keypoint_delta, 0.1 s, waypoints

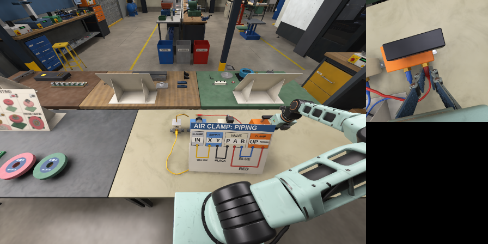R 564 663 490, 1 98 20, 100 -1 0, 15. Base. Head 0 49. Camera 728, 0 75 66, 100 0 0

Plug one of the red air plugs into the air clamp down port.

R500498500487500500513500500 B500500500 E495500
